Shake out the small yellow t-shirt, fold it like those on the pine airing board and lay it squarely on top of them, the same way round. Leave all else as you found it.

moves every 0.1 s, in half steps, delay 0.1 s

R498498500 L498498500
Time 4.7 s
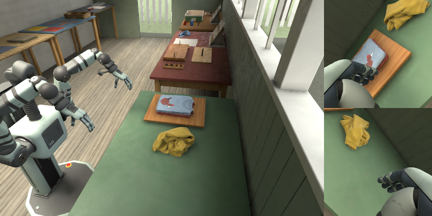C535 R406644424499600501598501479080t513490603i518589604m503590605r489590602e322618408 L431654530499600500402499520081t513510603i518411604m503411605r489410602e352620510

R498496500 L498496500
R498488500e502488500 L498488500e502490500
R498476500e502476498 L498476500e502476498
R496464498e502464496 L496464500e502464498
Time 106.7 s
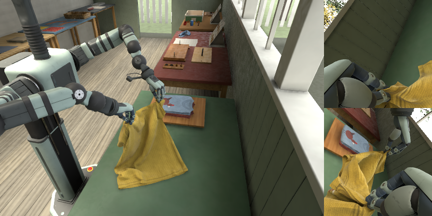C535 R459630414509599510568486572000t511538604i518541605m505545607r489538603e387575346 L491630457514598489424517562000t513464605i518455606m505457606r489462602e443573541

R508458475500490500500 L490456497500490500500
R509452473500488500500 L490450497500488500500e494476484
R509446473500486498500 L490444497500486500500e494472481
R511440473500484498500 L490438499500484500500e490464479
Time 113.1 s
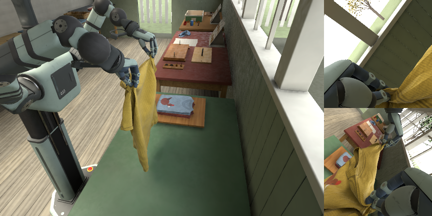C535 R472574392512598515536481591000t508541602i518538604m505548608r489538603e392549367 L486573458529596492409530528000t513464605i518455606m505458606r489462602e420537528

R476540504503500514500 L476540504501500514500
R458574506507500527500 L457574508507500527500e519514506
R466556505504500520500 L467556507506500519500
R486516503 L486516503
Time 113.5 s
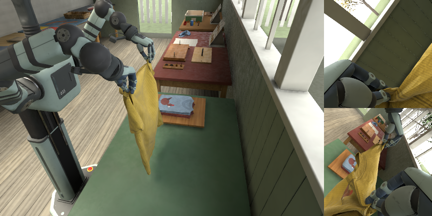C535 R467583393501598517538484591000t508541602i518538604m505548608r489538603e391551364 L481583459518598494406519529000t513464605i518455606m505458606r489462602e422538529

R506478503497500494500 L506478501497500494500
R516460502497500486500 L516460500497500486500
R512468503 L514470503
R502488500500500496500 L504488502500500496500
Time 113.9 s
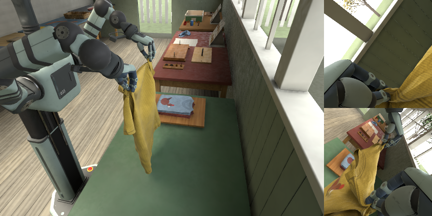C535 R469579393506599516537483591000t508541602i518538604m505548608r489538603e391550365 L483579459522597493407524529000t513464605i518455606m505458606r489462602e421538529

hold
R498500500
hold
hold
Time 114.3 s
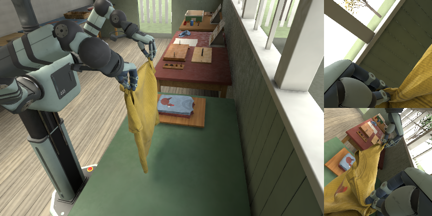C535 R469578392507598516537482591000t508541602i518538604m505548608r489538603e392549365 L484578459523597493407524529000t513464605i518455606m505458606r489462602e421538529

hold
L498500504
R498498502
hold
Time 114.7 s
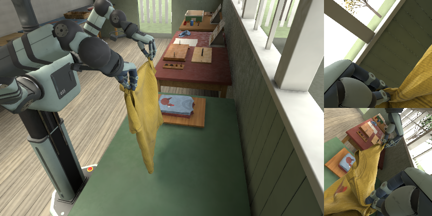C535 R469578393507598516537483591000t508541602i518538604m505548608r489538603e392549365 L484578459523597493407524529000t513464605i518455606m505458606r489462602e421538529

hold
L496498502
hold
hold
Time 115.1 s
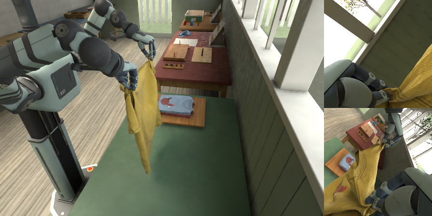C535 R469578392507598516537483591000t508541602i518538604m505548608r489538603e392549365 L484578459523597493407524529000t513464605i518455606m505458606r489462602e421538529

hold
hold
hold
hold
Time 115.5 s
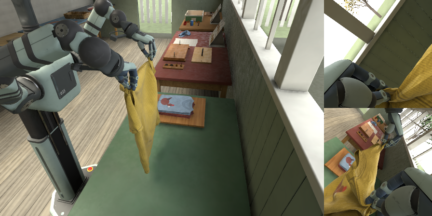C535 R469578393507598516537483591000t508541602i518538604m505548608r489538603e392549365 L484578459523597493407524529000t513464605i518455606m505458606r489462602e421538529

hold
hold
hold
hold
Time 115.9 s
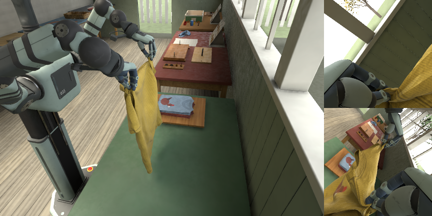C535 R469578393507598516537483591000t508541602i518538604m505548608r489538603e392549365 L484578459523597493407524529000t513464605i518455606m505458606r489462602e421538529

hold
hold
hold
hold
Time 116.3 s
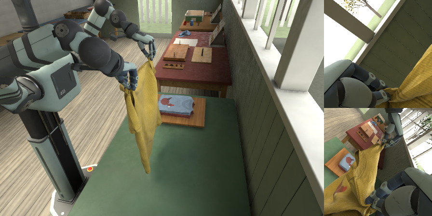C535 R469578393507598516537483591000t508541602i518538604m505548608r489538603e392549365 L484578459523597493407524529000t513464605i518455606m505458606r489462602e421538529

hold
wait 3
R510498501497502494500 L512498499498498496500
R526498497497502488500 L530500497497498492500
R540500494494502484500 L542502494499498488500
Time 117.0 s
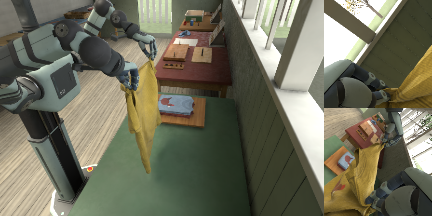C535 R471578392510598515537482591000t508541602i518538604m505548608r489538603e392550366 L486578458525597492408526528000t513464605i518455606m505458606r489462602e422538529

R547502491494504482500 L550502493497498486500
R553502491494506481500 L556502492497498486500
R557502490494506477500e531516513 L559504490496498484500
R561502490491506475500e533520513 L563504488496498482500
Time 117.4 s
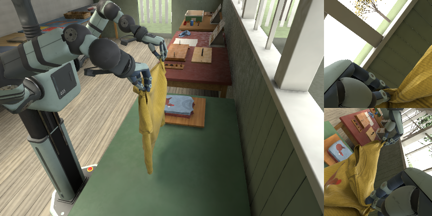C535 R483579390523597510537481591000t508541602i518538604m505548608r489538603e396551368 L498579456534594491410535526000t513464605i518455606m505458606r489462602e425540526

R565504487491508473500e531520511 L567506489496498480500
R567506489491508471500 L567508487496498480500
R567510489491508471500 L567510487496498480500
R565514487493508473500t509529481 L565514487494496481500e536536476
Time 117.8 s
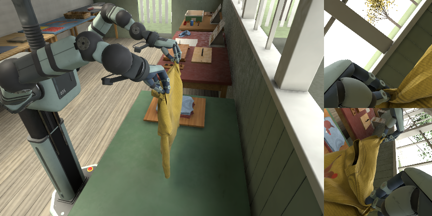C535 R499580386542591502538480590000t508542602i518538604m505548608r489538603e402555369 L513581453547588490415548523000t513464605i518455606m505458606r489462602e431544521

R563520488495506474500 L563520488494496481500
R561526490497506474500 L559526490492498483500
R557530492498508476500 L555530490492498483500
R549530491498508478500 L547530491494498484500
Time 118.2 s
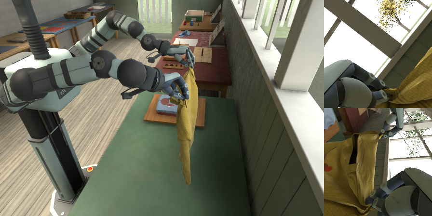C535 R514585383558581497539476589000t508542602i518538604m505548608r489538603e408562370 L528586450558580487422559519000t513464605i518455606m505458606r489462602e437551516

R542528494498506480500 L541530492495498486500
R534526495498504484500 L533526493495498488500
R526524497497504486500 L524524496497498490500
R508524501 L506524501500498496500
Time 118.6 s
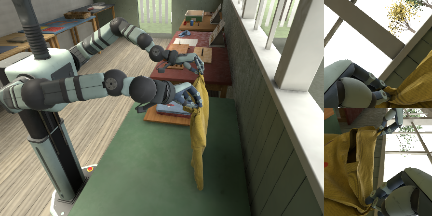C535 R524592381568573493539472588000t508542602i518538604m505548608r489538603e412569370 L538592448566574486428567516000t513464605i518455606m505458606r489462602e442558512

R488528505500500500500 L488526505500500502500
R477530506502500504500 L479530506500500504500
R473532509502500504500 L475534507500500504500
R471538507501500506500 L473538509501500506500
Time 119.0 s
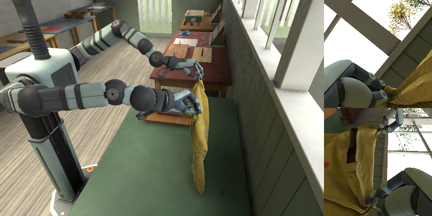C535 R522598381568573492540472587000t508542602i518538604m505548608r489538603e410572366 L536598448565575486427567516000t513464605i518455606m505458606r489462602e443560512

R471542507501500506500e488520477 L473540509501500506500
R469542507501498506500 L469542509501500506500
R463544510501498508500 L463544510501500508500
R457544510501498508500 L457542510503500508500e505512514
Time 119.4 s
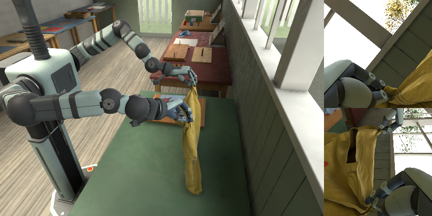C535 R516608383565576493540473587000t508542602i518538604m505548608r489538603e406575360 L530608450561578487424563516000t513464605i518455606m505458606r489462602e444562515

R455544511499498508500 L455544511503500508500
R453546511499498510500 L451546511501500510500
R449546513501496510500 L449548513501500510500
R447548513501496510500 L445550514501500510500
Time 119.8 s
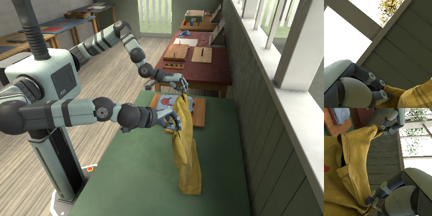C535 R506618385559580494541476588000t508542602i518538604m505548608r489538603e400577354 L520618452556582488420557517000t513464605i518455606m505458606r489462602e444563518

R445550514501498510500 L443552514503500510500
R441550514501498510500 L441550514503500510500
R439550514499496510500e476522478 L439550514501500510500
R439550514499496510500 L437550514501500510500
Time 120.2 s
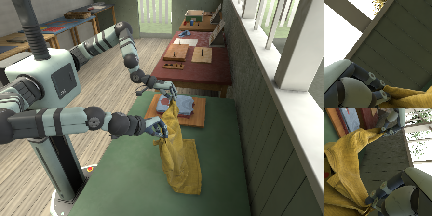C535 R494629387553584496541478589000t508542602i518538604m505547608r489538603e394580349 L508630454550586489416551518000t513464605i518455606m505458606r489462602e445565520

R439552514501496512500 L439552514503500510500
R439552514501498512500 L439552514503500512500
R439552514501498510500 L439554514503500512500e511526491
R441552514499496510500 L441552514503500512500
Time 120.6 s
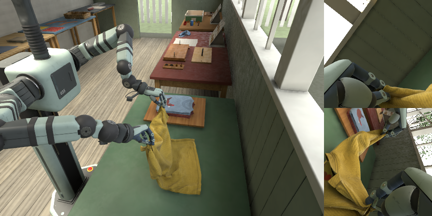C535 R481641390547588497540482590000t508542602i518538604m505547608r489538603e387584344 L494641457543590491412544519000t513464604i518455606m505458606r489462602e447568519

R443552514499496512500 L441552514501500512500
R445550514501496510500 L443550514501500512500
R445550512501496510500 L445550514503500512500e505516465
R445548512501496510500 L445548512503500510500e499502452
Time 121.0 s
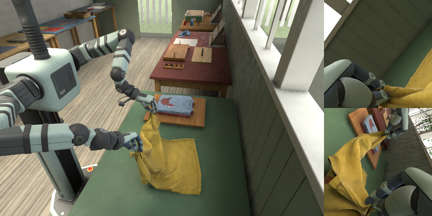C535 R468653393540592499539484591000t508542602i518538604m505547608r489538603e382587342 L482653460535593492409536520000t513464604i518455606m505458606r489462602e449573516

R447548511501496510500 L445548512503500510500e494494442
R449544513501496510500 L449544513501498510500e492494443
R451542513501498508500 L453542513501498510500e490496443
R455540513501498508500 L455540511503500510500e488498441
